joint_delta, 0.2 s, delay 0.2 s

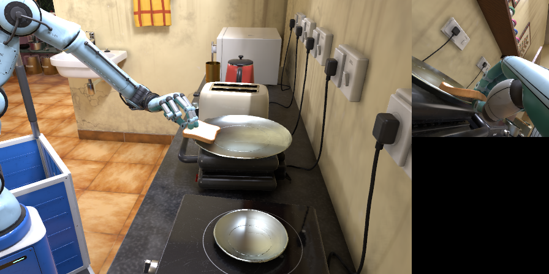R joints -87 17 5 116 82 -85 -41, 531 567 952, 81 9 -59, 58 6 81, 3, tips 19 47 146, 28 67 148, 7 68 148, -11 47 75, -25 47 68. Camera 1283 49 1362, -71 55 -44, 61 79 0

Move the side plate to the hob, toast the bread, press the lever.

R500500500500500500500497t500504499i500498499m500499499r500501495l500501495
